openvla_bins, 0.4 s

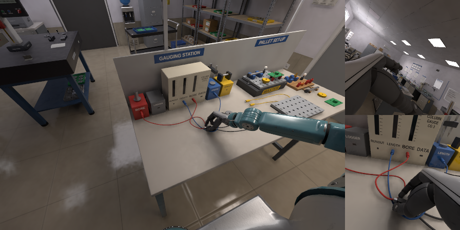R 182 62 682, -50 63 59, -6 -71 71, 7, tips 15 31 124, 15 63 125, 6 44 74. L -417 50 -179, -49 -59 65, 82 -5 57, 96, tips 15 12 123, 21 -106 124, 4 -106 125. Base. Head -22 45. Camera 543, 0 -71 -71

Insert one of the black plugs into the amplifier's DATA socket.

129 128 128 128 128 128 11 128 130 128 128 126 128 128 128 128 128 128 128 128 128 128 255 128 128 128 128 128 128 128 128 128 128 128 128 128 128
